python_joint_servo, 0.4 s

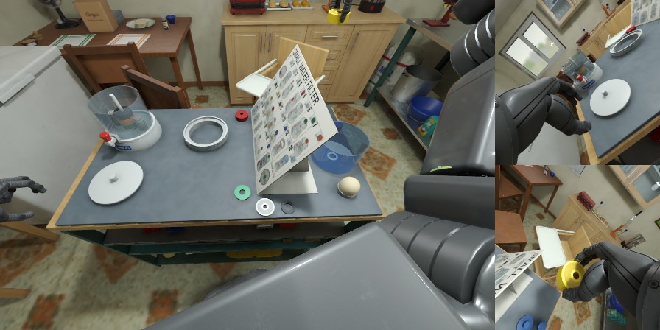R joints 127 54 -110 56 90 -75 20, 608 -486 377, 0 0 -100, 94 -33 0, 46, tips 12 8 105, 21 67 105, 6 67 105, -9 36 47, -18 35 43. L joints 105 99 -110 124 83 -32 3, 457 349 159, 28 -12 -95, -87 39 -31, 40, tips 13 -13 104, 20 -66 105, 5 -65 105, -8 -34 56, -18 -32 50. Torso joints 693. Base. Head -22 54. Camera 121 -28 534, 55 -22 -81, -37 -93 0
right.servo_j([2.220, 0.940, -1.925, 0.985, 1.569, -1.311, 0.342])
right.gripper.move(0.046)
right.move_thumb(0.012, 0.008, 0.105)
right.move_index(0.021, 0.067, 0.105)
right.move_middle(0.006, 0.067, 0.105)
right.move_ring(-0.009, 0.036, 0.047)
right.move_little(-0.018, 0.035, 0.043)
left.servo_j([1.831, 1.735, -1.925, 2.164, 1.440, -0.553, 0.044])
left.gripper.move(0.040)
left.move_thumb(0.013, -0.013, 0.104)
left.move_index(0.020, -0.066, 0.105)
left.move_middle(0.005, -0.065, 0.105)
left.move_ring(-0.008, -0.034, 0.056)
left.move_little(-0.018, -0.032, 0.050)
torso.move(0.693)
base.move(0.000, 0.000, 0.000)
head.move(-0.379, 0.937)

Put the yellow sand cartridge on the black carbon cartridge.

right.servo_j([2.267, 0.742, -2.006, 1.104, 1.663, -1.285, 0.537])
right.gripper.move(0.032)
right.move_thumb(0.014, 0.037, 0.099)
right.move_index(0.019, 0.053, 0.103)
right.move_middle(0.006, 0.052, 0.101)
right.move_ring(-0.009, 0.035, 0.047)
left.servo_j([1.830, 1.735, -1.927, 2.164, 1.441, -0.550, 0.043])
left.move_middle(0.005, -0.066, 0.106)
left.move_ring(-0.008, -0.034, 0.055)
left.move_little(-0.017, -0.032, 0.050)
